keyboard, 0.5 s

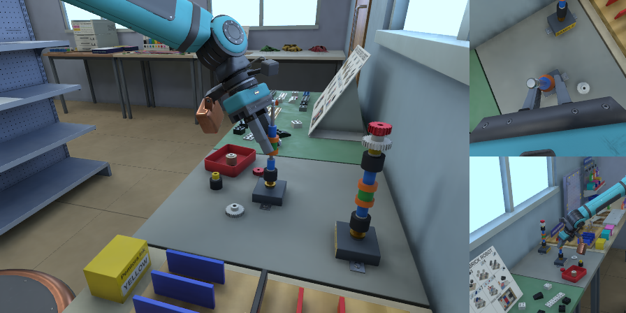R 70 228 537, 44 86 -28, -53 0 -85, 26. Camera 351, -1 43 90, 100 2 0

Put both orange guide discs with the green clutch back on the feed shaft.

> f7 x5
